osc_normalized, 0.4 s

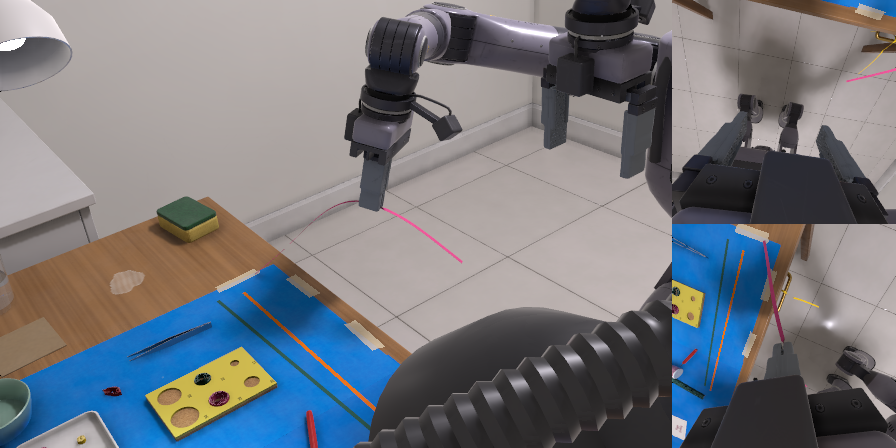R 528 -298 889, 20 -11 -97, -84 -53 -11, 1. L 401 -48 998, 0 0 -100, 0 -100 0, 94. Camera 1033 443 1385, -44 -74 -51, -82 57 -11

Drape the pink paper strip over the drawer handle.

[-0.378, -0.125, 0.046, -0.166, -0.169, 0.574, 0.99, 0.000, 0.000, 0.000, 0.000, 0.000, 0.000, -1.00]
